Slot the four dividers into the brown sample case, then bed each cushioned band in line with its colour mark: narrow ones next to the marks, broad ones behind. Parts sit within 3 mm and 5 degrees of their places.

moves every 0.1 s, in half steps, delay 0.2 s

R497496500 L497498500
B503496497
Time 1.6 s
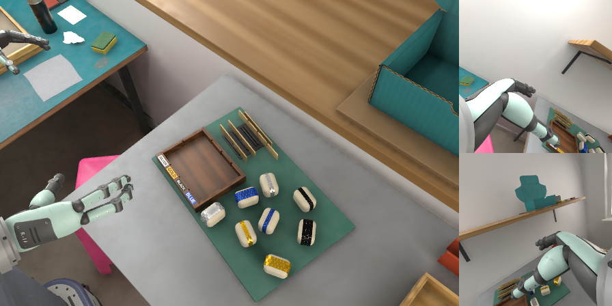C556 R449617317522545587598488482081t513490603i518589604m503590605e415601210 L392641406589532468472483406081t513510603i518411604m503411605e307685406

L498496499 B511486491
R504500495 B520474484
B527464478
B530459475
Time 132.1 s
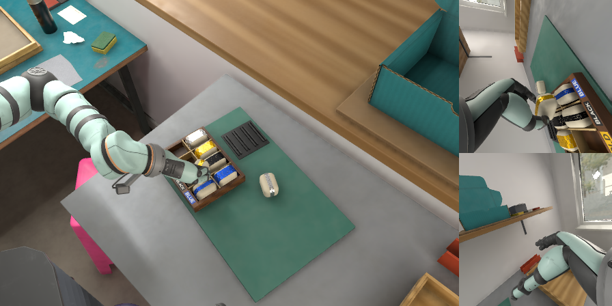C556 R503617271538545581592488463081t513490603i518589604m503590605e449601172 L472691368531576558412500547017t513482604i513440605m505464557e385660404

L464502543499536502500
L473508533500534500500
L482512524500530500500
L488512513500524500500
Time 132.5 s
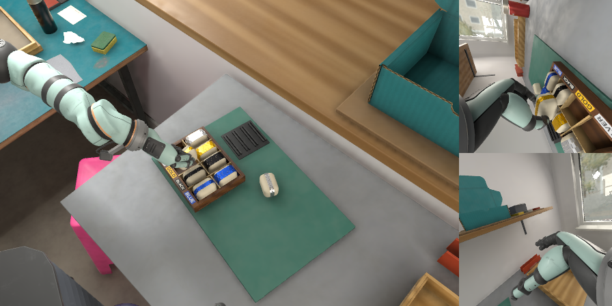C556 R503616271538545581592488463081t513490603i518589604m503590605e449601172 L464692378545576547428500570017t513482604i513440605m505464557e367647413

L494506505500516500500
L497502500500508500500
hold
hold
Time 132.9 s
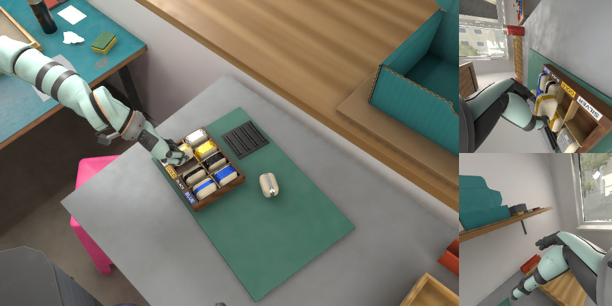C556 R503617271538545581592488463081t513490603i518589604m503590605e449601172 L462695381553576538441500581017t513482604i513440605m505464557e363640414

L498496499
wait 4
L500498497
hold
hold
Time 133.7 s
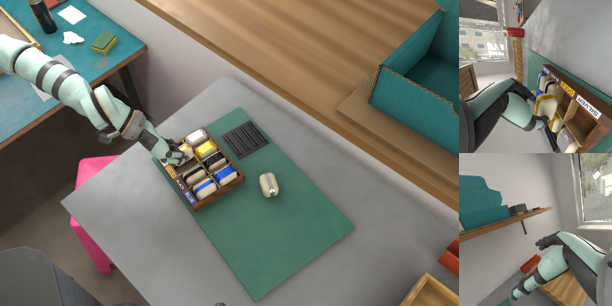C556 R503617271538545581592488463081t513490603i518589604m503590605e449601172 L462695381554576537443500582017t513482604i513440605m505464557e363639414

hold
L498502499
L498510499497500500500
L497520500
L499528502499502502500t499497500
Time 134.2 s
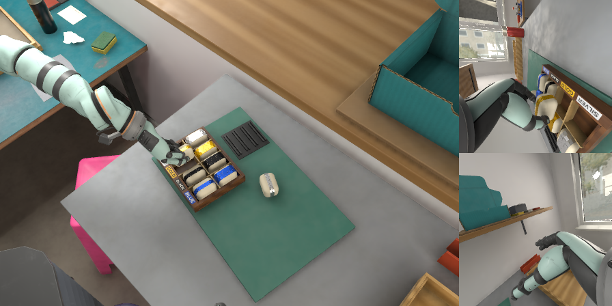C556 R503617271538545581592488463081t513490603i518589604m503590605e449601172 L462695381554576537443500582017t513482604i513440605m505464557e363640414

L499530502
L498524499
L496516499
L497506498
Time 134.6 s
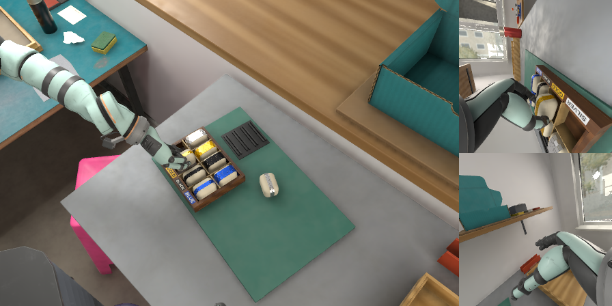C556 R503617271538545581592488463081t513490603i518589604m503590605e449601172 L462701381553577535444501583018t512482604i513440605m505464557e364643414

L498502499t500495499i501504500
hold
hold
hold
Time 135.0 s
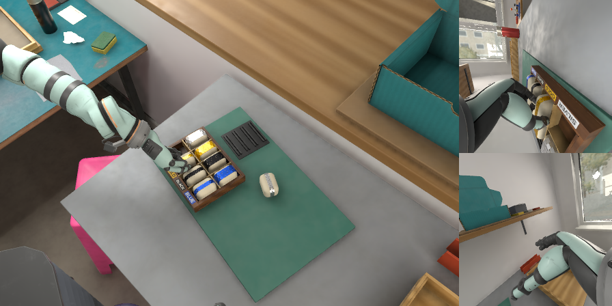C556 R503616271538545581592488463081t513490603i518589604m503590605e449601172 L462704381553577536444501583017t512482605i513441605m505464557e364645413

hold
Lt500498500i500502500
Lt500501500i499500500
Li500499500
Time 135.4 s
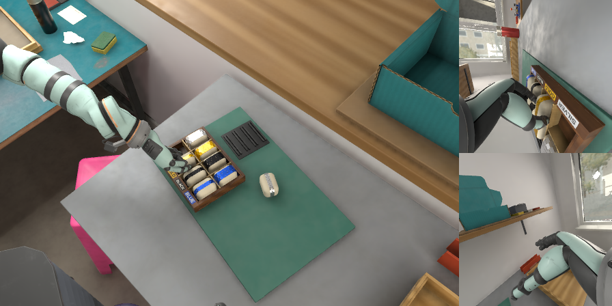C556 R503617271538545581592488463081t513490603i518589604m503590605e449601172 L462704381553577536444501583017t512481604i513441606m505464557e364645413

Lt500502500i500498500
Lt500502500i500497500
Lt500503500i500497500
Lt500503500i500496500
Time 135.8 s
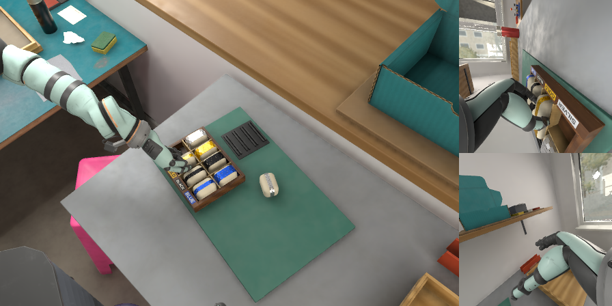C556 R503617271538545581592488463081t513490603i518589604m503590605e449601172 L462704382553577536444501583020t512484605i513439606m505464557e364645413

Lt500502500i500496500
Li500495500
hold
Li501495500
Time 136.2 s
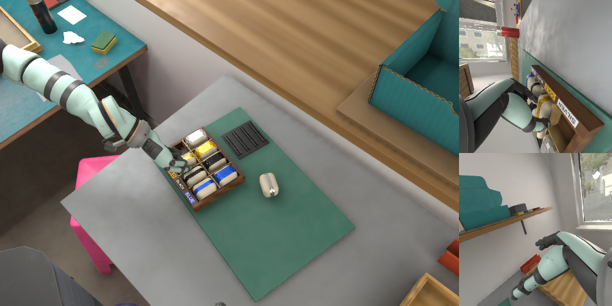C556 R503616271538545581592488463081t513490603i518589604m503590605e449601172 L462704382553577536444501583023t512486605i513437605m505464557e364645413

L498496499
L497492500
L496486499i500496500
L500476497
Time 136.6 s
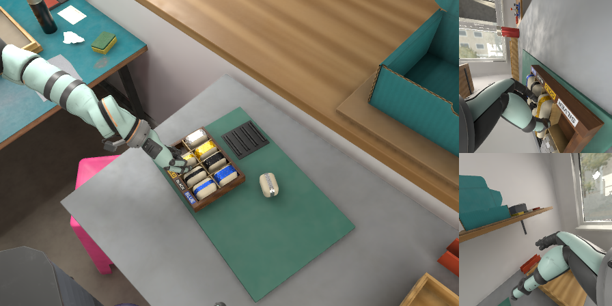C556 R503617271538545581592488463081t513490603i518589604m503590605e449601172 L462704382553577536444501583024t512486605i514435605m505464557e364645414

L502466497500498500500
L511466496500492500500t501503500i500496500m500500502
L522474491500484500500i500499500m500500504
L535482486501476498500i499500500
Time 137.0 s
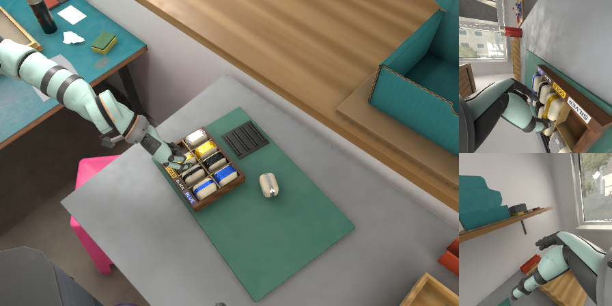C556 R503617271538545581592488463081t513490603i518589604m503590605e449601172 L462700382553577536443501582026t512486605i514432605m505464557e364642414

L547492480503470500500m500500503
L551496478503466500500
L553496479501464498500
L554498478501464498500
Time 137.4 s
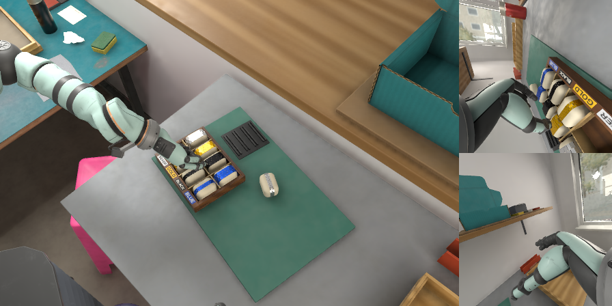C556 R503617271538545580592488463081t513490603i518589604m503590605e449601172 L471696378544577546428500569029t513489605i513431605m505464562e371650412

L554498478504464498500
L553496479504464498500
L553496479503464500500
L554498478503464500500e578520441
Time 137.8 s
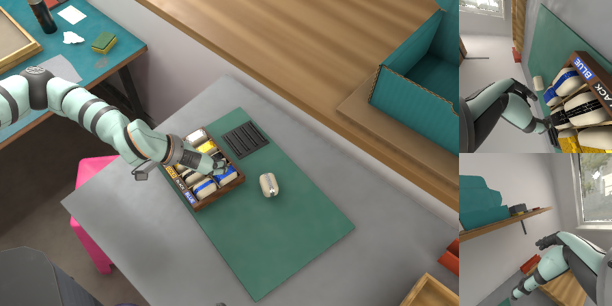C556 R503617271538545580592488463081t513490603i518589604m503590605e449601172 L483697374531576558412500547029t513489605i513432605m505464562e387661403

L555498479503466500500
L554496480504466498500
L554498480504464498500
L553498479501464498500
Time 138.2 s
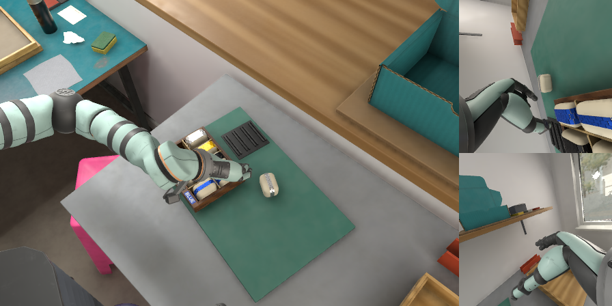C556 R503617271538545580592488463081t513490603i518589604m503590605e449601172 L495696370514575565402499522029t513489605i513431605m505464562e403666391

L551500481501466498500
L547506483503466500500
L543512485503468500500
L533514489503474500500
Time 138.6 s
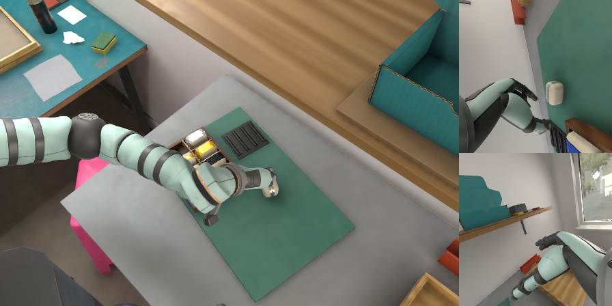C556 R503617271538545580592488463081t513490603i518589604m503590605e449601172 L505697366498574567400499498029t513489605i513431605m505464562e418667374

L520512493501482498500
L508508496501490498500
hold
hold
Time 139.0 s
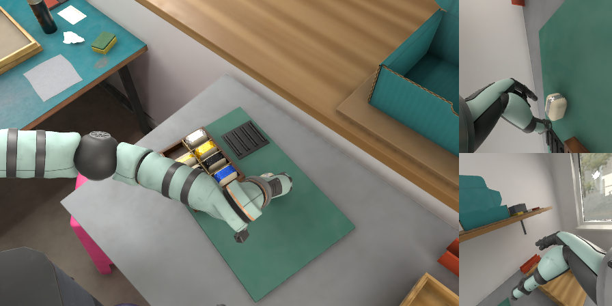C556 R504617271538545581592488463081t513490603i518589604m503590605e449601172 L512700364484573566403499478029t513489605i513431605m505464562e428662359

L498496503
hold
hold
hold
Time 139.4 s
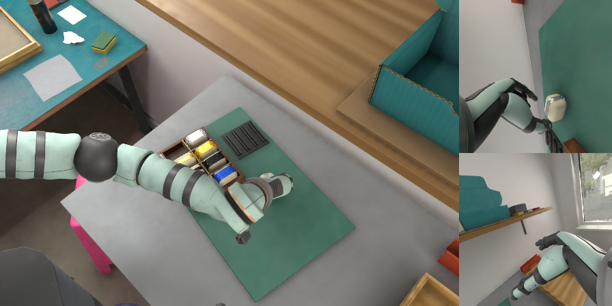C556 R503617271538545581592488463081t513490603i518589604m503590605e449601172 L513701364484573566403500476029t513489605i513431605m505464562e428662357

hold
hold
hold
L496496502
L495496504
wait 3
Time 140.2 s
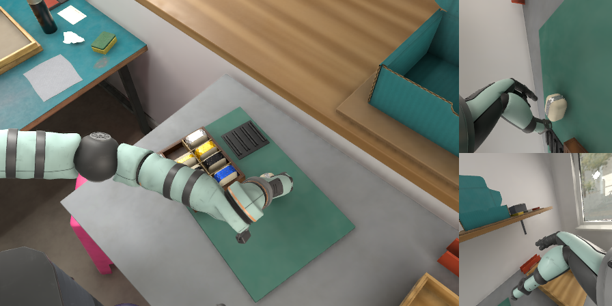C556 R503617271538545581592488463081t513490603i518589604m503590605e449601172 L512701364484573566403500476029t513489605i513431605m505464562e428662358

L496504502
L495510506498498499500
L494516508
L494522508t500497500i500503500
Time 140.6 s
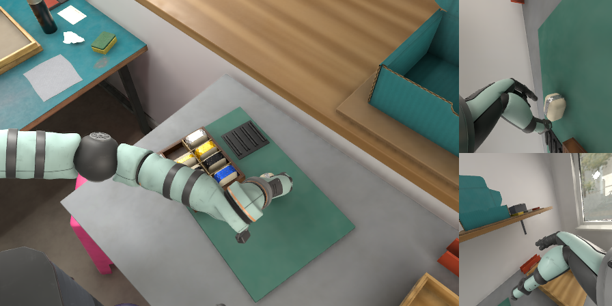C556 R503617271538545581592488463081t513490603i518589604m503590605e449601172 L512702364484573566403500476029t513489605i513431605m505464562e428662358

L496518505t500495500i500505500
L496510502i500505500
Lt500496500i500505500
Lt500496500i500505500
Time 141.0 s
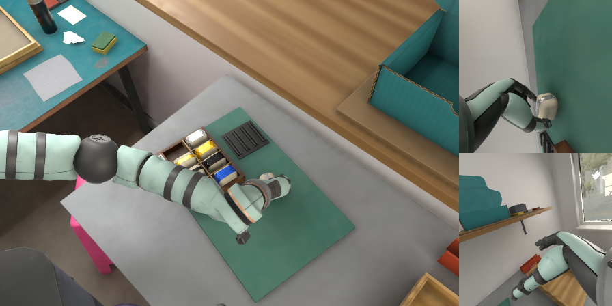C556 R503617271538545581592488463081t513490603i518589604m503590605e449601172 L512706366483573566403500475024t513486605i513435605m505464562e427663357

Lt500496500i500505500
Lt500500499i500501500
Lt500496499i500504499m500500499
Lm500500498
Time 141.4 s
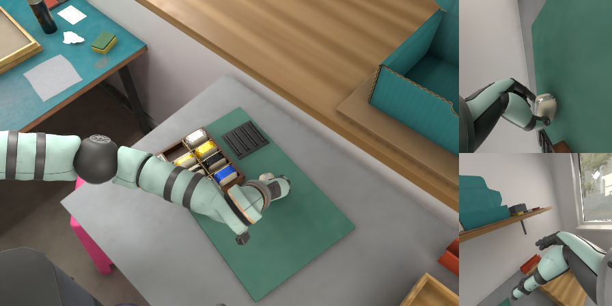C556 R503617271538545581592488463081t513490603i518589604m503590605e449601172 L512707365483573566403500476020t513483605i512438606m505464562e427664357

L497490500i500505499m500500497
L497480500t500496500
L496460502i501504500m500500498
L495444504500502500500m500500498
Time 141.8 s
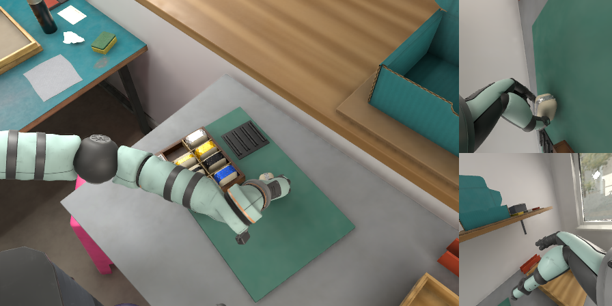C556 R503617271538545581592488463081t513490603i518589604m503590605e449601172 L512706365483573566403500476019t513483604i512440605m505464560e427663357

L485438507500506500500e493492532
L473444510500512500500e480502550
L455462517500522500500e460518568
L439482525500530500500
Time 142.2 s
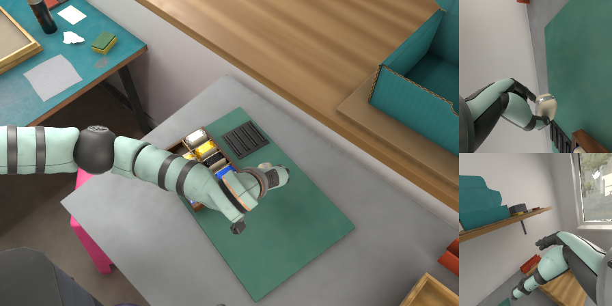C556 R503617271538545581592488463081t513490603i518589604m503590605e449601172 L511696366485574566402500478018t513483605i513440606m505464558e426662362

L431494529500534500500
L429498529500536500500t500495499i500505499
L429498529500536500500
L429500529500536500500
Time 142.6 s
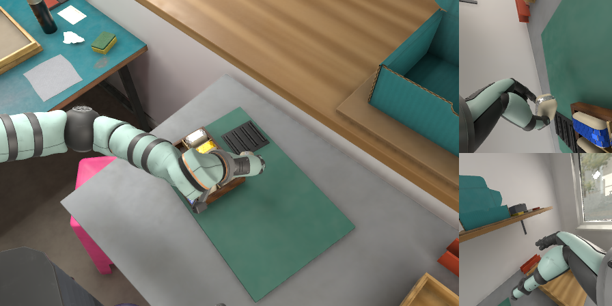C556 R503617271538545581592488463081t513490603i518589604m503590605e449601172 L498691372502574568400501502018t513482605i513440606m505464557e414667379

L429502529499536502500
L429500529499536502500e408468571
L427500531500536500500e404458566
L427500531500536500500
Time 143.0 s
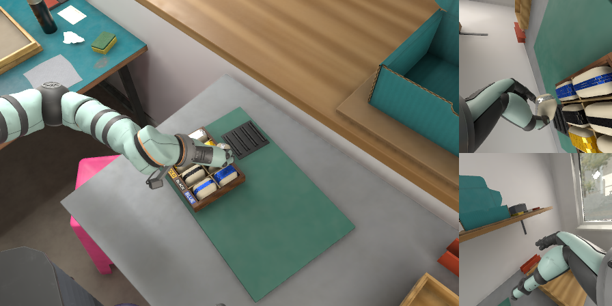C556 R503617271538545581592488463081t513490603i518589604m503590605e449601172 L484691378521574565405501530017t513482604i513441605m505464557e395667396

L429500529499538502500
L429500529499538502500
L431500529500538500500
L437502528500536500500
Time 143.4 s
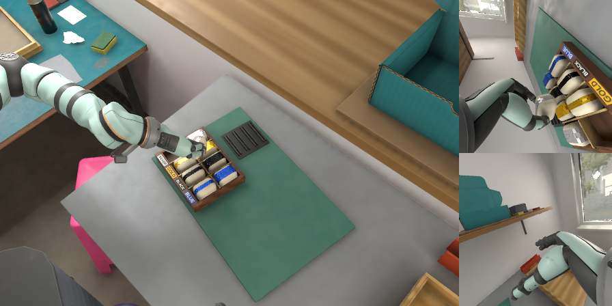C556 R503617271538545581592488463081t513490603i518589604m503590605e449601172 L469691384538573556417501555017t513482604i513441605m505464557e374656409

L451508523499534502500
L464514515499532502500
L480512510500526500500
L490508507500516500500
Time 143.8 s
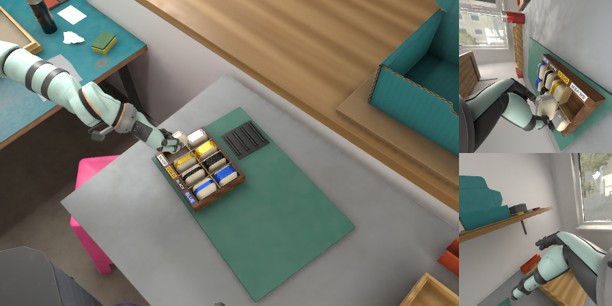C556 R503616271538545581592488463081t513490603i518589604m503590605e449601172 L458692388550573546432500574017t513482604i513441605m505464557e357641414

hold
L497500500500502500500
L497498498
hold
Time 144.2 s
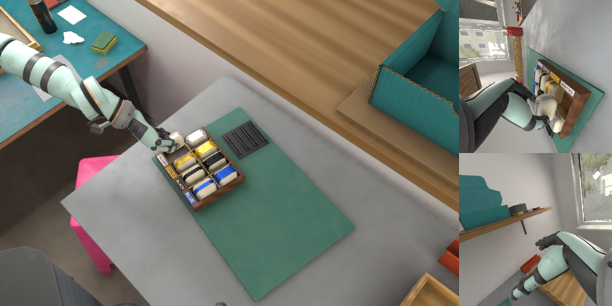C556 R503617271538545580592488463081t513490603i518589604m503590605e449601172 L456695390556573539442500582017t513482604i513441605m505464557e355635415

hold
hold
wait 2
L500498497
hold
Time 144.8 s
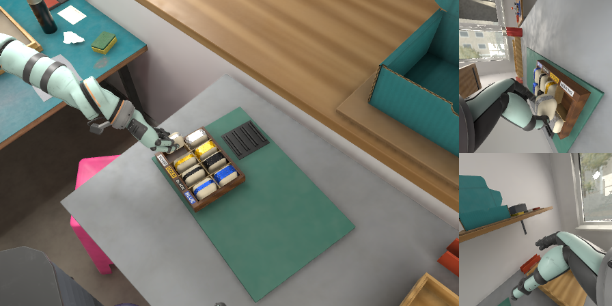C556 R503617271538545581592488463081t513490603i518589604m503590605e449601172 L456695390556573539443500582017t513482604i513441605m505464557e355635415

L500496497
hold
hold
L498504499
L497510500
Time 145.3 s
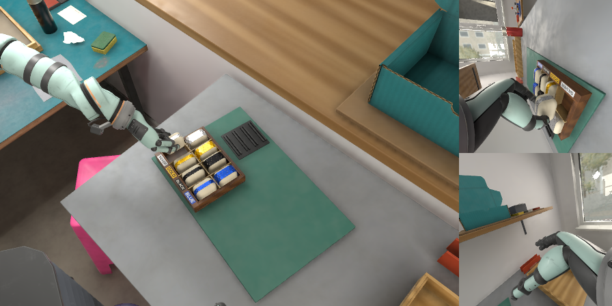C556 R503617271538545581592488463081t513490603i518589604m503590605e449601172 L456695389556573539443500582017t513482604i513441605m505464557e355635415

L497520500498502499500
L497528500
L499530502
L498524499
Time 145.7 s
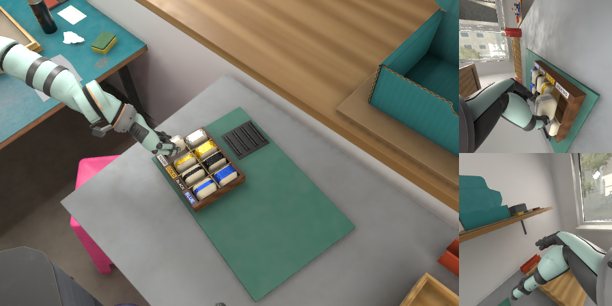C556 R503617271538545581592488463081t513490603i518589604m503590605e449601172 L456699390556573538443501582017t513482604i513441605m505464557e355637414

L498514499
L498506499
hold
hold
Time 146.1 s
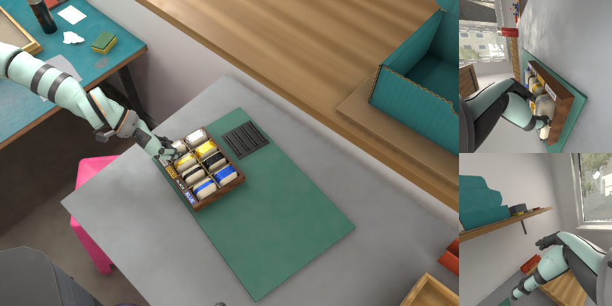C556 R503616271538545581592488463081t513490603i518589604m503590605e449601172 L456704390557573538443501582017t513482604i512441605m505464557e356641414

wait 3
L498498499t500498500i500502500
Lt500501500i499500500
Li500499500
Lt500502500i500498500
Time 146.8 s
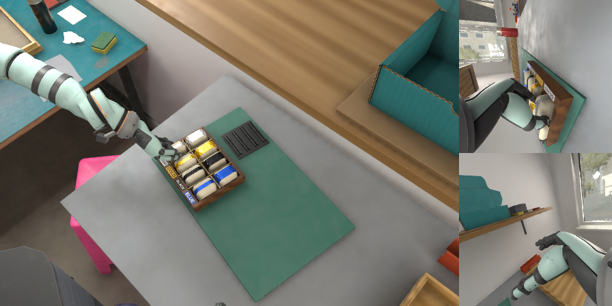C556 R503617271538545581592488463081t513490603i518589604m503590605e449601172 L456704390557573538443501582017t513482604i513441605m505464557e356642414

Lt500502500i500497500
Lt500503500i500496500
hold
Lt500501500i500496500
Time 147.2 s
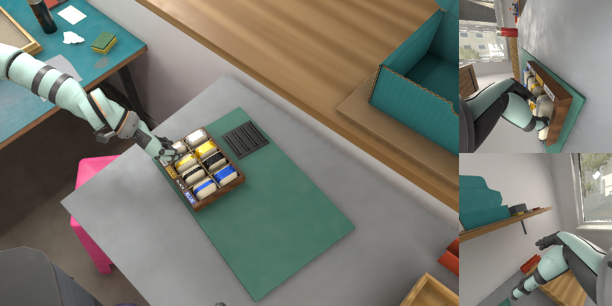C556 R503617271538545581592488463081t513490603i518589604m503590605e449601172 L456704390557573538443501582020t513484604i512440605m505464557e356642414

hold
Li500496500
L498496499
hold
L497494500i501496500
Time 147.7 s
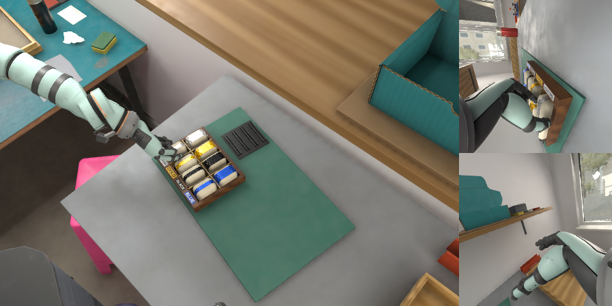C556 R503617271538545581592488463081t513490603i518589604m503590605e449601172 L456704390557573538443501582023t513486604i512438605m505464557e356642414

L497488500
L498476499
L496464499i500499500
L487456500t500506500i499494500m500500502
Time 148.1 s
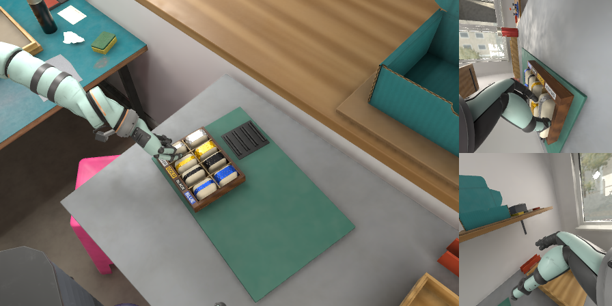C556 R503617271538545581592488463081t513490603i518589604m503590605e449601172 L456703390557573538443501582024t513486604i513435605m505464557e355641414

L473448503i499495500m500500503
L458440504i500497500m500500504
L444436506
L438436506
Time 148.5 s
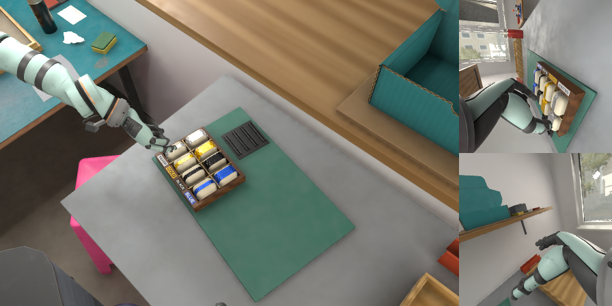C556 R503617271538545581592488463081t513490603i518589604m503590605e449601172 L452693391556573538443501582031t513491604i513429605m505464560e352632414

L438436506m500500501
L448446506
L462462504
L479478502
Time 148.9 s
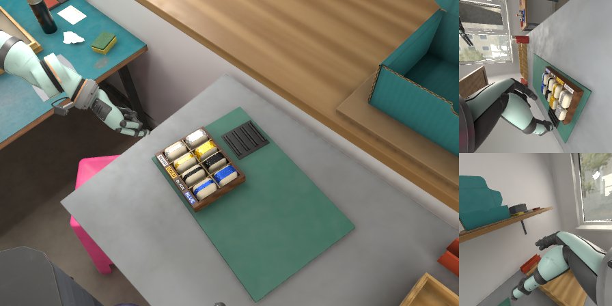C556 R503616271538545581592488463081t513490603i518589604m503590605e449601172 L440681392557573538443501582032t513492604i513430605m505464562e341613410

hold
hold
hold
hold
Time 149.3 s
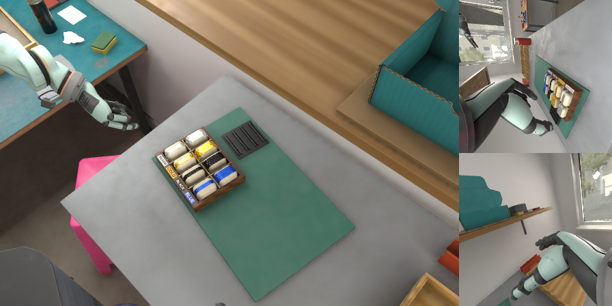C556 R503617271538545581592488463081t513490603i518589604m503590605e449601173 L435676393557573538443501582033t513492604i513430605m505464562e336606407

L497496498
hold
hold
hold
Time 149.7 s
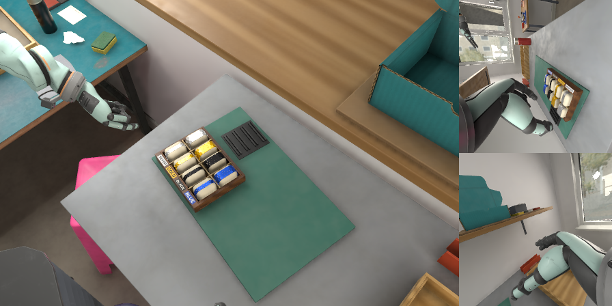C556 R503617271538545581592488463081t513490603i518589604m503590605e449601172 L435676393557573538443501582033t513492604i513430605m505464562e336606407

hold
hold
hold
hold
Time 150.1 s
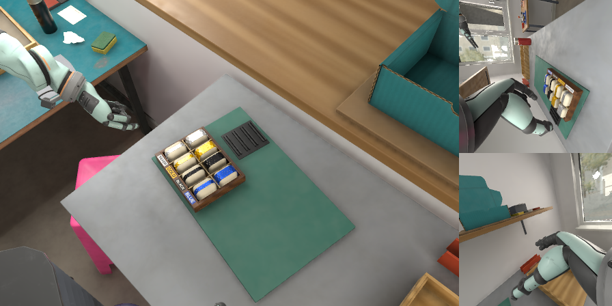C556 R503617271538545581592488463081t513490603i518589604m503590605e449601172 L435676393557573538443501582033t513492604i513430605m505464562e336606407

hold
hold
hold
hold
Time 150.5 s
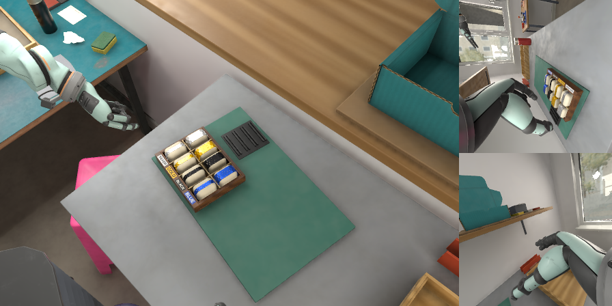C556 R503617271538545581592488463081t513490603i518589604m503590605e449601172 L435676393557573538443501582033t513492604i513430605m505464562e336606407

done
